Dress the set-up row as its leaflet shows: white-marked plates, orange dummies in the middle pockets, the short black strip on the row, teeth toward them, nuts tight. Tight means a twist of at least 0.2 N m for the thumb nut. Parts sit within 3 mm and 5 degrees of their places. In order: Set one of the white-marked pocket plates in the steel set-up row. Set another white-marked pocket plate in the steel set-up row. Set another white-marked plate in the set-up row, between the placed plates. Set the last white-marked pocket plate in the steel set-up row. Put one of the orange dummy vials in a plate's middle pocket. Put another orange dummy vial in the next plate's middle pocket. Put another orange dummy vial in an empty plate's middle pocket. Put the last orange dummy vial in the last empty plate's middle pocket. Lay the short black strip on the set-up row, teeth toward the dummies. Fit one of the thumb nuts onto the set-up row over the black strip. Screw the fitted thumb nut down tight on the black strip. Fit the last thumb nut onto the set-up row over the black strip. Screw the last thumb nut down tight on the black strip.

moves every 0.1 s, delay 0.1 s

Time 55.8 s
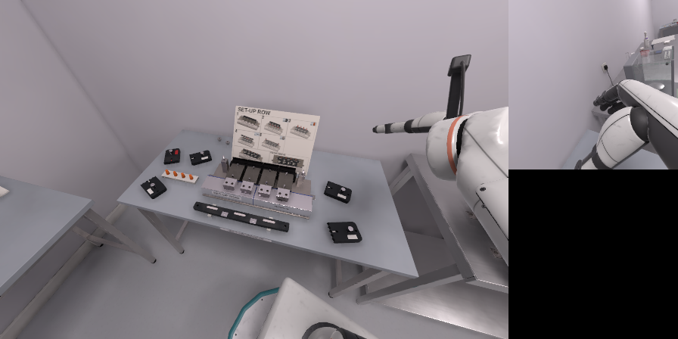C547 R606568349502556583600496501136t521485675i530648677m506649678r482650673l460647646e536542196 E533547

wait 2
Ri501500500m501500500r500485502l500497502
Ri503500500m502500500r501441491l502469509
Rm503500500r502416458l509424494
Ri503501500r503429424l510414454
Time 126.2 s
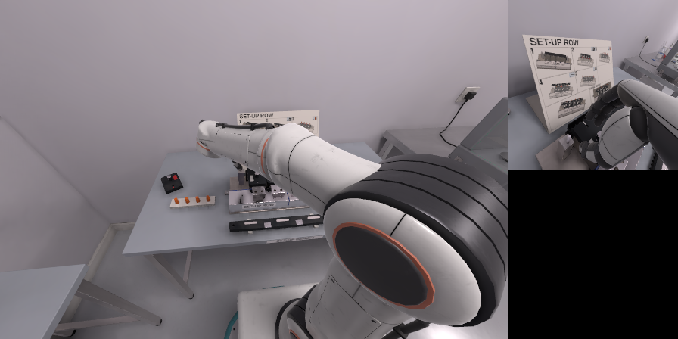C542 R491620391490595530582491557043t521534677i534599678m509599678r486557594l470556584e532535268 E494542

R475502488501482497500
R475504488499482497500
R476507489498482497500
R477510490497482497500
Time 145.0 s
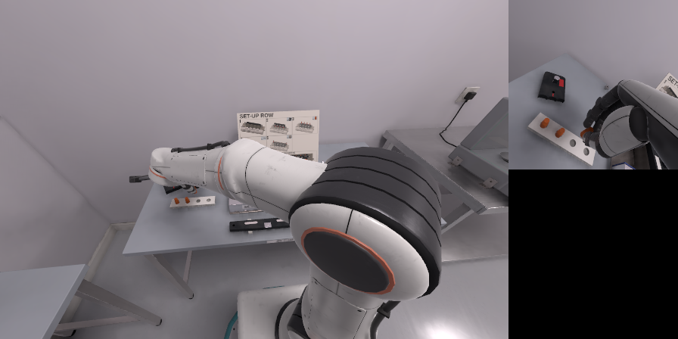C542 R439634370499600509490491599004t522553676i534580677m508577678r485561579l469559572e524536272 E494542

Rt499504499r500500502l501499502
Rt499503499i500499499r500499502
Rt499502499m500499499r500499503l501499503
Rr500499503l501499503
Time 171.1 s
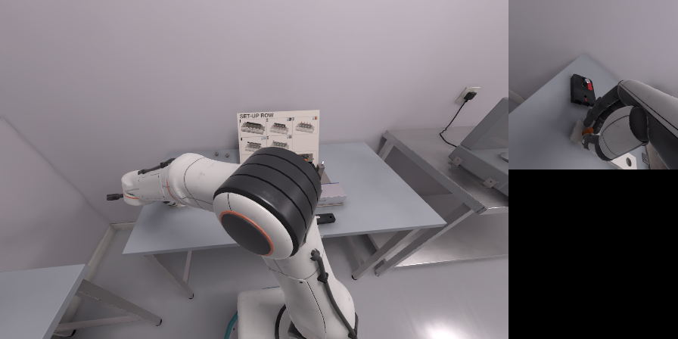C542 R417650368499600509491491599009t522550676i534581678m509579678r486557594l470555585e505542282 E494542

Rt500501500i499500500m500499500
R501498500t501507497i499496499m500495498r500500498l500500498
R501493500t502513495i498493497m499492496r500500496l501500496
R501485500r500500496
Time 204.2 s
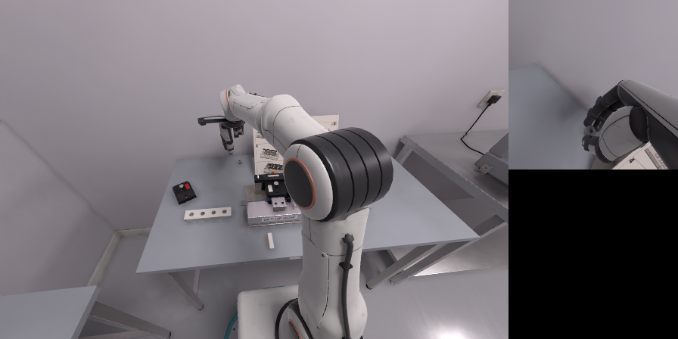C542 R472618415501600500469500595015t521547676i534583678m509584677r485561579l469559572e525539290 E494542

R506499484499482501500
R507499485499482501500
R508499486499481501500
R510499487499482501500
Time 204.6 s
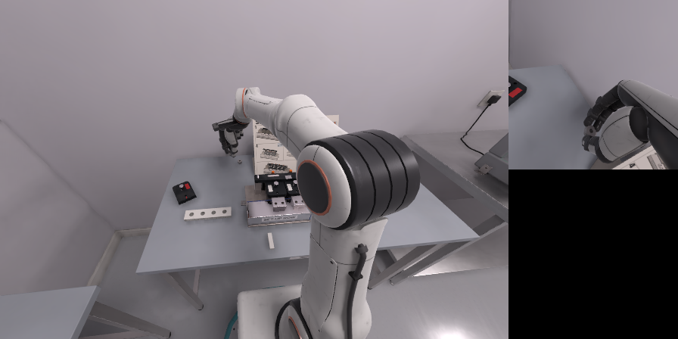C542 R475618409501600501444500583015t521547676i534583678m509584677r485561579l469559572e528538286 E494542

R511499488499481500500
R512499488499481500500
R513499489499481501500
R513499489498482501500
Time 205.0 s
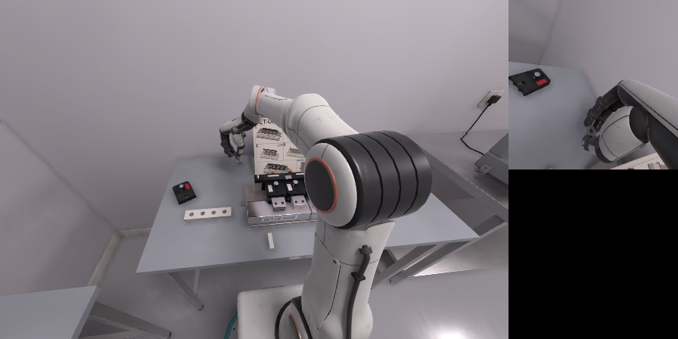C542 R479618404501600501423500563015t521547676i534583678m509584677r485561579l469559572e530538286 E494542

R512499489498482500500
R512500489498482500500
R513500489498481500500
R513499490499481500500
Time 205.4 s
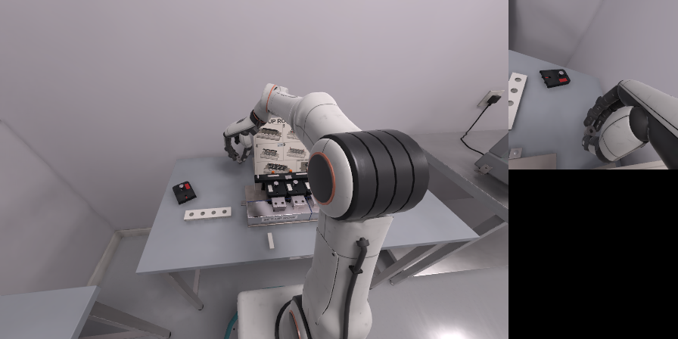C542 R484618399500600501408500540015t521547676i534583678m509584677r485561579l469559572e532538288 E494542

R513499490499482500500
R513500489498482500500
R513499489498482500500
R513499489498481499500
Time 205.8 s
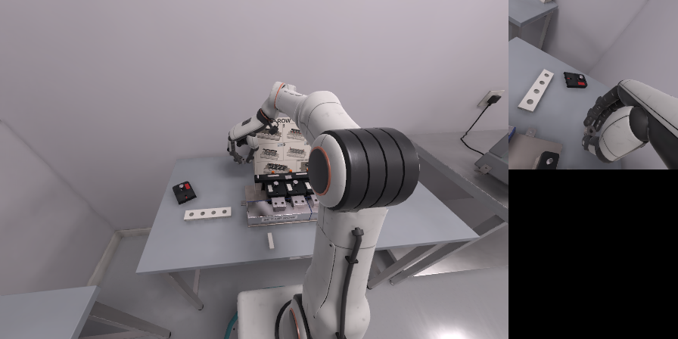C542 R490618395500600502401499512015t521547676i534583678m509584677r485561579l469559572e533539292 E494542

R512499489498481499500
R512500489498482499500
R513501489498482499500
R513502489498481499500
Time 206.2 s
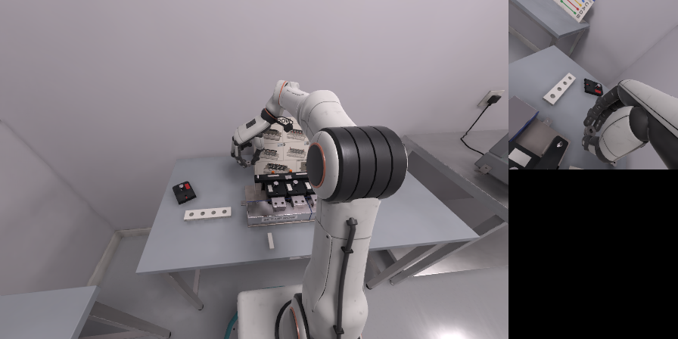C542 R495618390500600502401500484015t521547676i534583678m509584677r485561579l469559572e534541297 E494542

R513503489498481499500
R512504489498482499500
R512505489498482499500
R511505490497484499500
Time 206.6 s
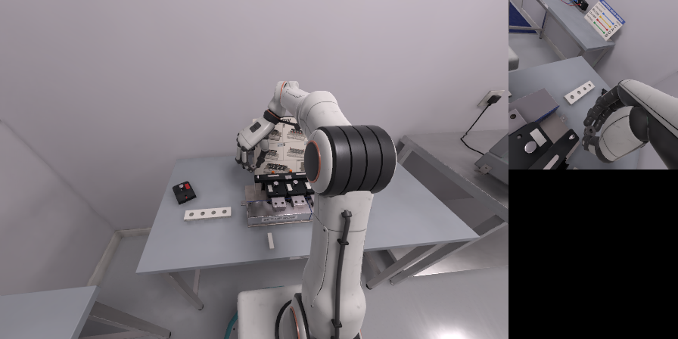C542 R500620386500600502410501457015t521547676i534583678m509584677r485561579l469559572e534543301 E494542

R509504492497487499500
R507502494498491499500t502527491m499486494
R505502495499494499500
R502500497499497499500t502524492i498487495m499487494
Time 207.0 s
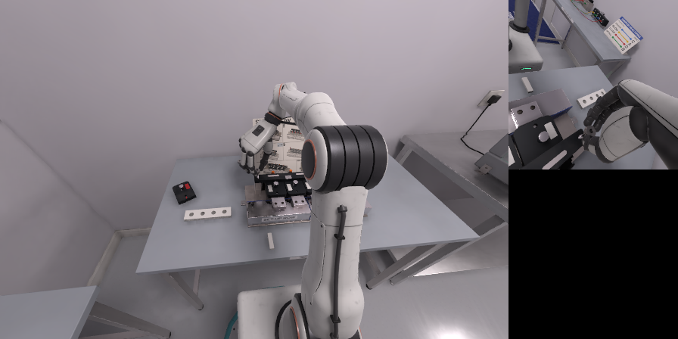C542 R504621383500600501419500442015t521547676i534583678m509584677r485561579l469559572e533544303 E494542

Rt501518495i498490497m499490496
hold
R501499499
Rt502519494
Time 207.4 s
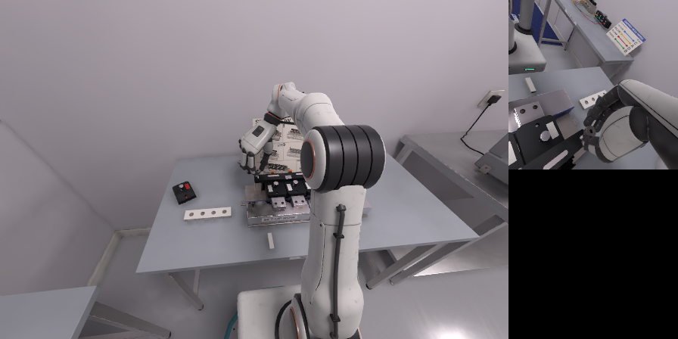C542 R504622383500600500420500440015t521546676i534582678m508584677r485561579l469559572e533545304 E494542

R502500500
R503501501
R502501501
R501501500
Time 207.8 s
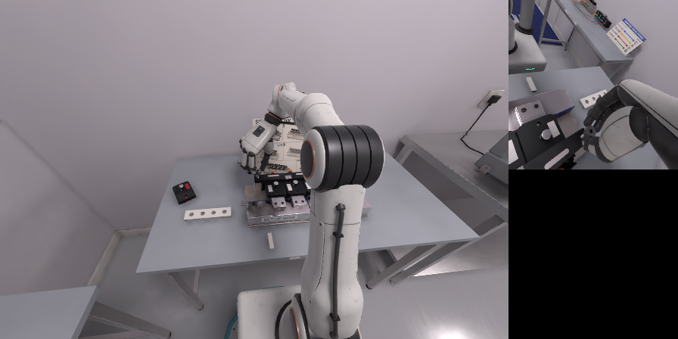C542 R504622383500600500420500440015t521546676i534583678m508583677r485561579l469559572e533545305 E494542

R501502499
R501502498
R501502499
R500502499
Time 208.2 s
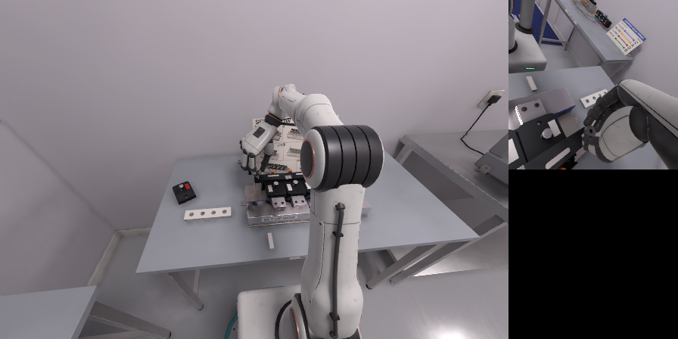C542 R505623383500600500420500440015t521546676i534583678m508583677r485561579l469559572e533545305 E494542

R500503499
R500503499
R501502499
hold
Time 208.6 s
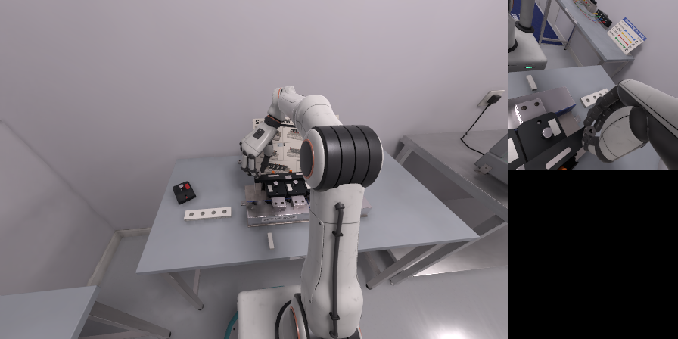C542 R504625383500600500420500440015t521546676i534583678m508584677r485561579l469559572e533545305 E494542

hold
R501501499
R501503499
R501503499
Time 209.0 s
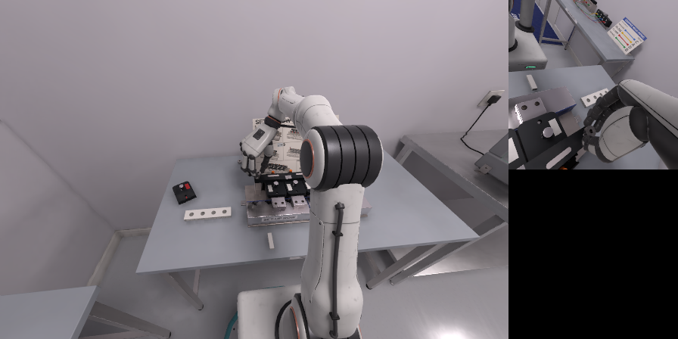C542 R504626383500600500420500440015t521546676i534583678m508584677r485561579l469559572e533545305 E494542

R501502499
Rt501518495i498490496
R501499499500502500500t501520494i498489496
R501499499500513500500t501518494i498490496
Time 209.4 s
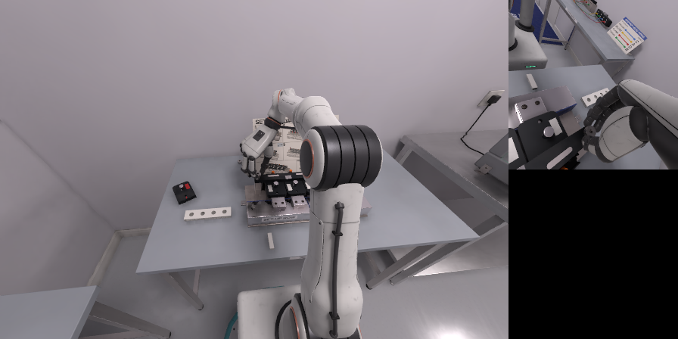C542 R504627383500600500419500441015t521546676i534583678m508584677r485561579l469559572e533545305 E494542

R501499498501526500500m500491496
R501499498501538500500t501520494i498489496m500490495
R501499498501545501500t502525492i498488495m500488494
R501499498502547501500t503528491i497486495m500487494
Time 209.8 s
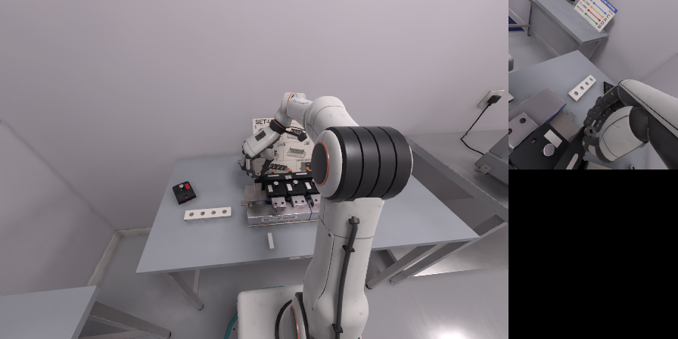C542 R504627383501600499402501480015t520546676i534582677m508584677r485561579l469559572e535541297 E494542

R501499498502547500500t504528490
R501498497502544500500i497487495
R500499497502537500500
R500499497502534500500
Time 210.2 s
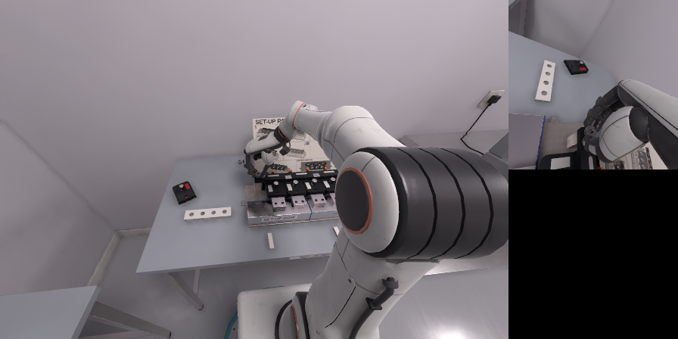C542 R504627383500600498411501546015t519547676i534582677m509584677r485561579l469559572e536535276 E494542

R500498497502531500500
R500498497502526500500
R500499497502523499500
R500499497501522499500
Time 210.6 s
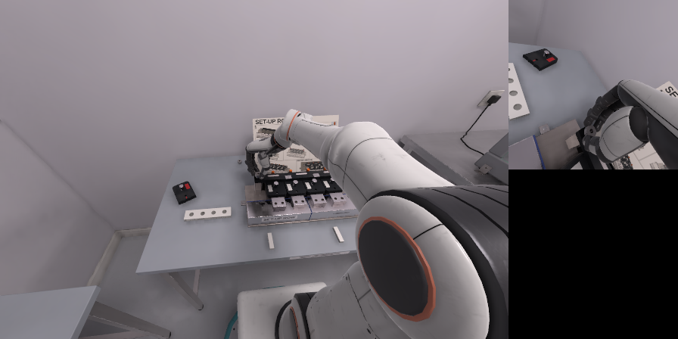C542 R504627383500600499440501580015t519547676i534582677m509585677r485561579l469559572e536534262 E494542

R500498497501522500500t505526491i497485494m499485493
R499498497501521500500
R499499497500520499500
R499498497500521499500
